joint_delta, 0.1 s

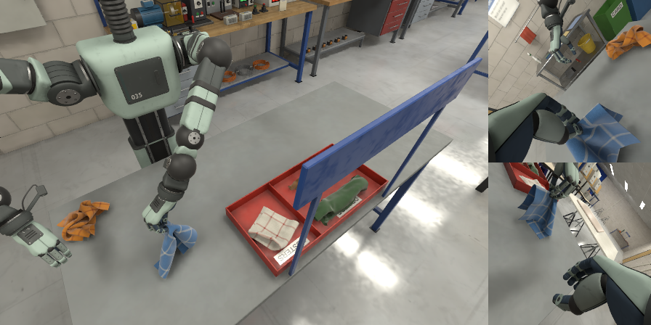R joints 157 52 -29 117 -10 -3 -76, 410 -395 140, 0 1 -100, 92 38 0, 27, tips 13 20 105, 18 59 105, 3 59 105, -11 59 102. L joints 111 -9 41 75 2 -22 -64, 495 -149 158, -1 0 -100, -13 99 0, 0, tips 13 -30 105, 17 -42 105, 5 -42 105, -10 -38 102. Torso joints 835. Base. Camera 922 -155 770, -58 39 -72, 57 82 -1

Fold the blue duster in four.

R500500500500500500500499t500500500i500500500m500501500r500500500 Lt504470485i498516492m499508495r500500500 B500500500
